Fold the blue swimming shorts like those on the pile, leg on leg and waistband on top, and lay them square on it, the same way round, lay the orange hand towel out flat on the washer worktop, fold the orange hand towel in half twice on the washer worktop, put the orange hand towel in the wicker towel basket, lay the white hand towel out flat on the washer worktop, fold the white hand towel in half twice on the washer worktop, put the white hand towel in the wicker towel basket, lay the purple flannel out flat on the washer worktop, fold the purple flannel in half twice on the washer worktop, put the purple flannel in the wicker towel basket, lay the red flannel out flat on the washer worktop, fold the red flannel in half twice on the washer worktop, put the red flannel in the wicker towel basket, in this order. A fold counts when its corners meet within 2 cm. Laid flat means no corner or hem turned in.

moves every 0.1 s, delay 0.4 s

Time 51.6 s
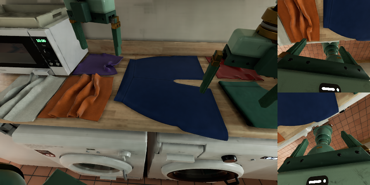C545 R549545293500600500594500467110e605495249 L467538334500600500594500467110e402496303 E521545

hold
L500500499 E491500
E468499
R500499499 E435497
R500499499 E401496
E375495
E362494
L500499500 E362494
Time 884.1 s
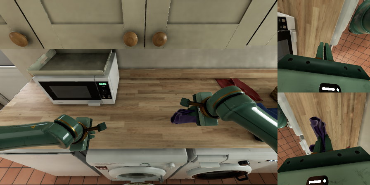C546 R554600323496587550494450586010e615579263 L444624305499593537502537407005e375565267 E500546

hold
hold
hold
hold
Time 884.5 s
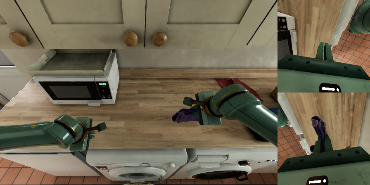C546 R555600323497587549494450587010e615579263 L444624305499593537502537407005e375565267 E500546

hold
hold
hold
hold
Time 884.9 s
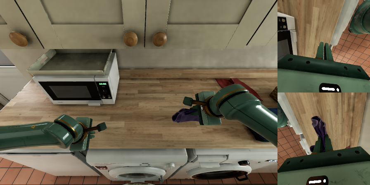C546 R555600323497587550494450587010e615579263 L444624305499593537502537407005e375565267 E500546

B500498500
B500495500
B500492500
B500489500
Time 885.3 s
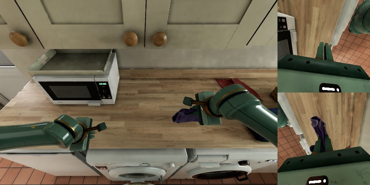C546 R555600323497587550494450587010e615579263 L444624305499593537502537407005e375565267 E500546

B500486500
B500483500
B500480500
B500477500
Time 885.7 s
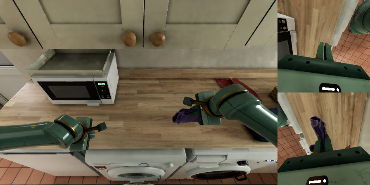C546 R555600323497587550494450587010e616579263 L444624305499593537502537407005e375565267 E500546

B500474501
B500471501
B499468500
B499466500
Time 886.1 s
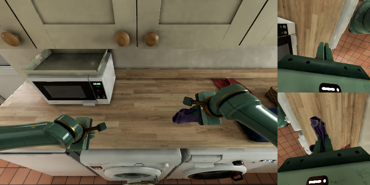C546 R555600323497587550494450587010e616579263 L444624305499593537502537407005e375565267 E500546

B500463500
B500460500
B500458501
B500456501
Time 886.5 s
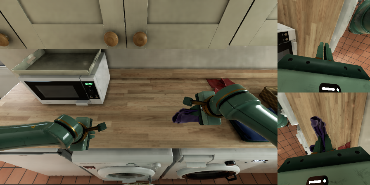C546 R555600323497587549494450587010e615579263 L444624305499593537502537407005e375565267 E500546

B500454500
B499453500
B499451501
B500449501
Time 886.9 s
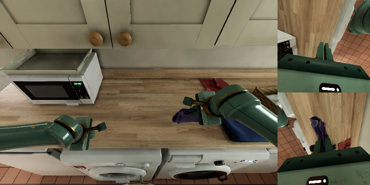C546 R555600323497587549494450587010e615579263 L444624305499593537502537407005e375565267 E500546

B500447500
B500446500
B500445501
B499444501
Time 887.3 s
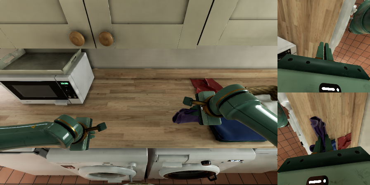C546 R555600323497587550494450587010e616579263 L444624305499593537502537407005e375565267 E500546

B499444501
B500443500
B500442500
B499442501
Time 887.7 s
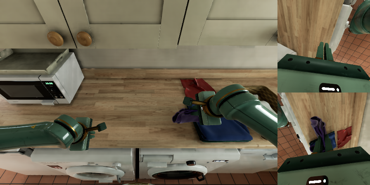C546 R555600323497587549494450587010e615579263 L444624305499593537502537407005e375565267 E500546

B499442501
B500442500
B500443500
B500443501
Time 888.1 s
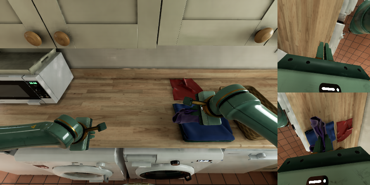C546 R555600323497587549494450587010e615579263 L444624305499593537502537407005e375565267 E500546

B500443501
B499444500
B499446500
B500447501
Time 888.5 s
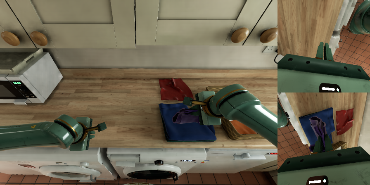C546 R555600323497587549494450587010e615579263 L444624305499593537502537407005e375565267 E500546

B500448501
B500449500
B500450500
B499452501
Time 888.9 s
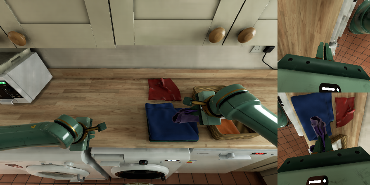C546 R555600323496587550495450587010e612579263 L444624305499593537502537407005e372565267 E500546

B499455501
B500457500
B500459500
B500461501
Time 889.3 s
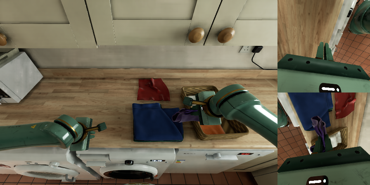C546 R555600323496587549495450587010e615579263 L444624305499593537502537407005e374565267 E500546

B500464501
B500466500
B500469500
B499472500
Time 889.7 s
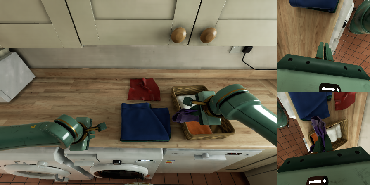C546 R555600323497587549495450587010e615579263 L444624305499593537502537407005e375565267 E500546

B499474500
B500477500
B500481500
B500484500
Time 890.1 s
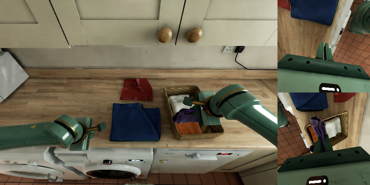C546 R555600323496587549495450587010e615579263 L444624305499593537502537407005e375565267 E500546

B500486500
B500489501
B500493500
B500496500
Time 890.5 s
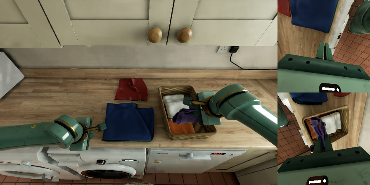C546 R555600323496587549495450587010e615579263 L444624305499593537502537407005e374565267 E500546

hold
hold
hold
hold
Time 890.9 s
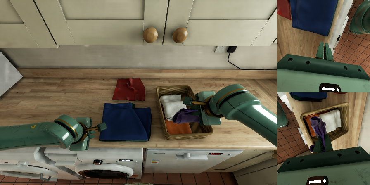C546 R555600323496587550495450587010e615579263 L444624305499593537502537407005e374565267 E500546

hold
hold
hold
hold
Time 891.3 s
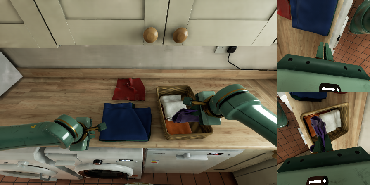C546 R555600323497587549495450587010e615579263 L444624305499593537502537407005e375565267 E500546

R499500507500500500500
R498501516501500500500
R497503524502500500500
R497504528502500500500
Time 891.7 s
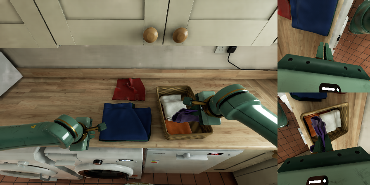C546 R555600323497587549495450587010e615579263 L444624305499593537502537407005e375565267 E500546

R497504529502500500500
R497504529503500500500
R497505530503500500500
R498505530503500500500
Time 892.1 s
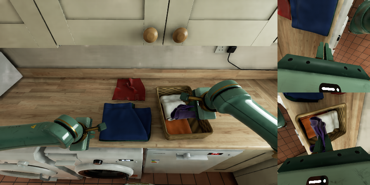C546 R554601330497586551495449586010e613581265 L444624305499593537502537407005e375565267 E500546

R498506530503500500500e485508508
R498507529504500500500e485508508
R498508529504500500500
R499508529505500500500
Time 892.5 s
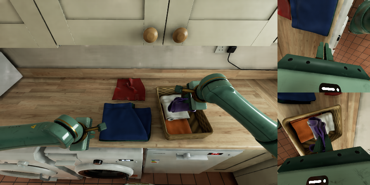C546 R553603345497584554495446584010e605584272 L444624305499593537502537407005e375565267 E500546

R499508529505500500500
R499508529504500500500
R499508529504500500500
R499509529504500500500
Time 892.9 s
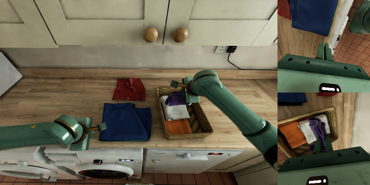C546 R552606357496582558496442581010e600586275 L444624305499593537502537407005e375565267 E500546

R499509529
R499510528503500500500
R499510528
R499511528503500500500
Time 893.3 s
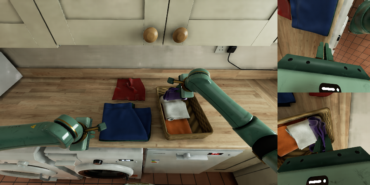C546 R551610369496579562496438579010e595586279 L444624305499593537502537407005e375565267 E500546

R499512527503500499500
R499514526503500499500
R499517524
R499519519
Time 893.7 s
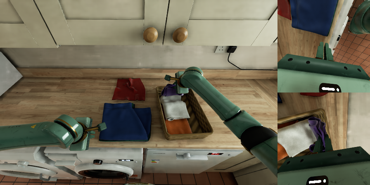C546 R551615383496577564496436577010e587584286 L444624305499593537502537407005e375565267 E500546

R500520504502500500500
R502520488503500500500
R503517477504500501500
R504514474504500501500
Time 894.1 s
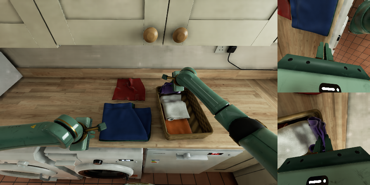C546 R550623394497576565496435576010e579582291 L444624305499593537502537407005e375565267 E500546

R504513473504500500500
R503512474503500500500
R503512477503500500500
R503511481
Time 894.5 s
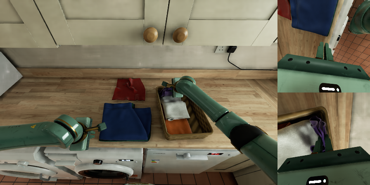C546 R551630386496573568496432573010e584588284 L444624305499593537502537407005e375565267 E500546

R502508486502500500500
R501505490
R500503494
R500501498501500500500
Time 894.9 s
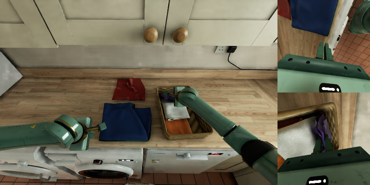C546 R552635376496571571496429571010e590593275 L444624305499593537502537407005e375565267 E500546

hold
hold
hold
R501502497500500500500
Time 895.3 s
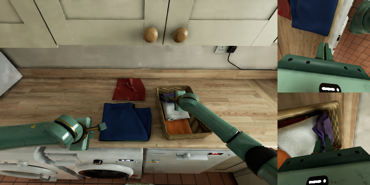C546 R553637374496570571496429570010e591594272 L444624305499593537502537407005e375565267 E500546

R501505493498500500500
R501507490496500500500
R501508489495500500500
R501509490495500500500
R501509490494500500500
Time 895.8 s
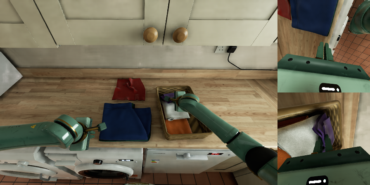C546 R553638372496571570496430571010e591594272 L444624305499593537502537407005e375565267 E500546

R501509491492500500500
R500508493491500499500
R500507494491500499500
R500506495492500500500
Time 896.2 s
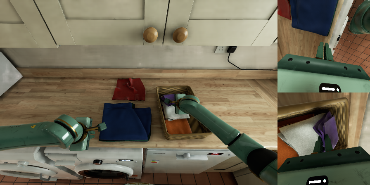C546 R553642368496576565496435576010e592595271 L444624305499593537502537407005e375565267 E500546

R500505496494500500500
R500503497495500500500
R500502498
hold
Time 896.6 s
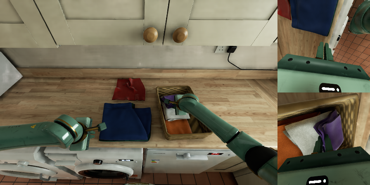C546 R554645366497583556496444583010e591594273 L444624305499593537502537407005e375565267 E500546

hold
hold
R500501495498500500521
R501501491497500500540
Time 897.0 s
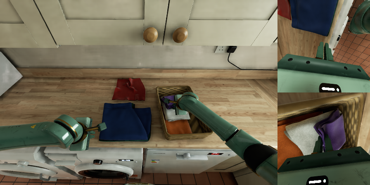C546 R554646365497585553496447585010e590593274 L444624305499593537502537407005e375565267 E500546

R501497488496500500538
R501492489496500500510
R501489490
R500488492499500500503
R500487493
